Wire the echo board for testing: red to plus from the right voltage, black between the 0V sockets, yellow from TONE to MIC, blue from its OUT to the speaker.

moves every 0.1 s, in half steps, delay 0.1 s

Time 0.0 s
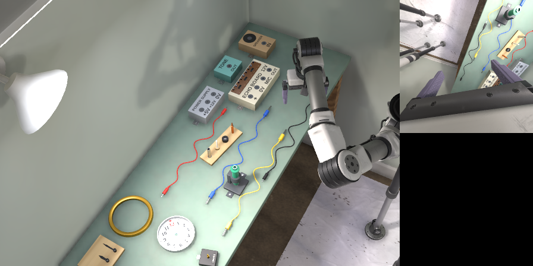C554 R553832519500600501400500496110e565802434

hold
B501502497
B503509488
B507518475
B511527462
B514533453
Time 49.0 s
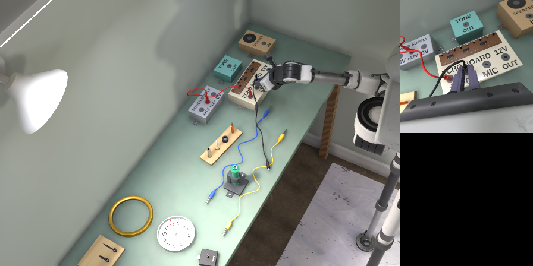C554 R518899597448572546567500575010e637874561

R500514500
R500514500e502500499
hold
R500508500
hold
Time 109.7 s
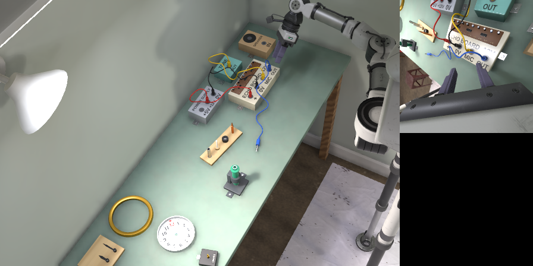C554 R537885611463583459498543590045e625833573

R481500428478538466500
R480502426478538466500
R478498425478538466500
R480500423477538467500e492470499
R477502423478538466500e483466500
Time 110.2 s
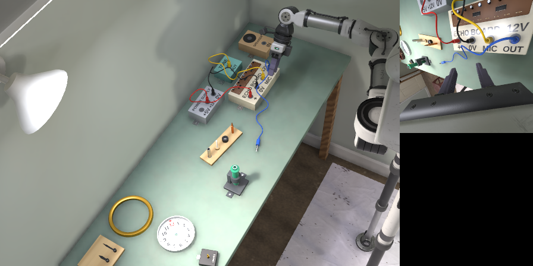C554 R532885592473585454540553575045e625826572

R477502423480536468500e484468499
R477504423480536468500e480474499
R480506423478538466500e480478499
R477512423478538466500e476480500
R477516423478538466500
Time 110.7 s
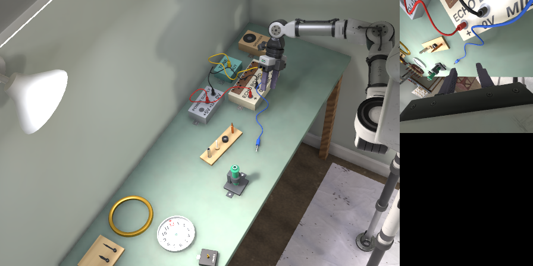C554 R527886573481582446575547546045e620819572

R477520426480538468500e482510506
R480524426480536468500e483520507
R479530429478536469500
R479532432478538466500
R480536438480538468500e479530508
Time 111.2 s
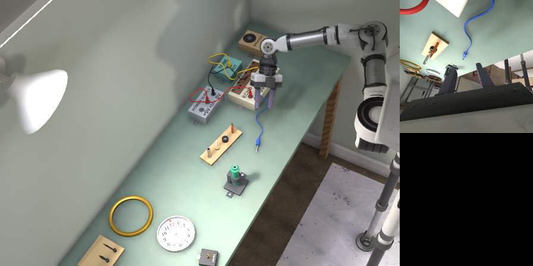C554 R521892555486576437595528512045e614821573

R485534447481534469500e486538508
R489534464481530474500e492534506
R492528479487526478500e491530504
R496522491491518484500e502534503
R500516497493512490500e504528502
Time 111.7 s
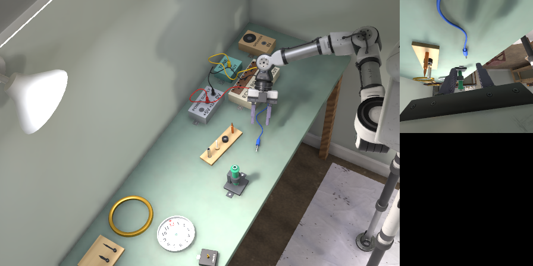C554 R518900544486570430599503483045e612830575

Re506516501
hold
R498500501
hold
hold
